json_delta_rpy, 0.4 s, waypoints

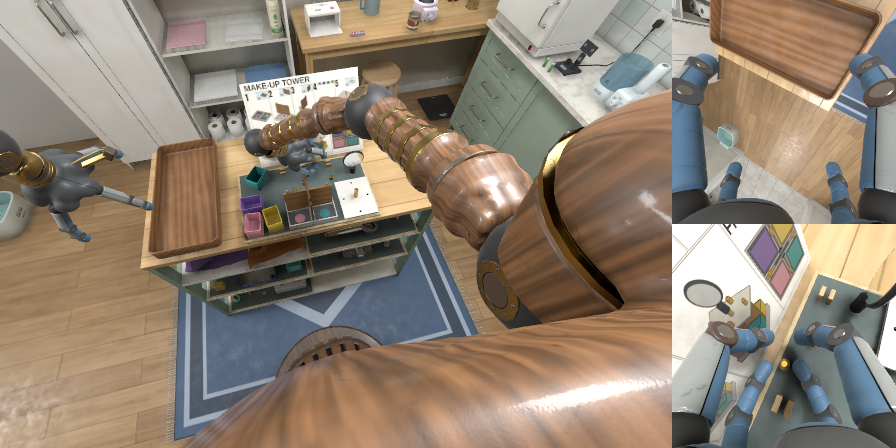R 785 -252 902, 16 -69 -70, -80 32 -50, 42, tips 0 -30 179, 31 0 179, -1 32 178, -36 1 180. L 665 353 1161, 40 3 -91, -52 -81 -26, 195, tips 0 110 179, 110 0 179, 0 -110 179, -110 0 179. Camera 63 -23 1729, 44 -19 -88, -40 -91 0

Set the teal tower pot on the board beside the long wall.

{"right": {"position": {"x": -0.9, "y": -0.9, "z": 9.9}, "rotation": {"roll": 0.0, "pitch": 0.1, "yaw": 0.0}, "grip": 0.26, "thumb": {"thumb_x": 0.0, "thumb_y": -0.4, "thumb_z": 0.4}, "index": {"index_x": 0.4, "index_y": 0.0, "index_z": 0.0}, "middle": {"middle_x": 0.4, "middle_y": 7.8, "middle_z": 2.4}, "ring": {"ring_x": 5.5, "ring_y": -0.5, "ring_z": -1.2}}, "left": {"position": {"x": 0.0, "y": 0.0, "z": 0.1}}}
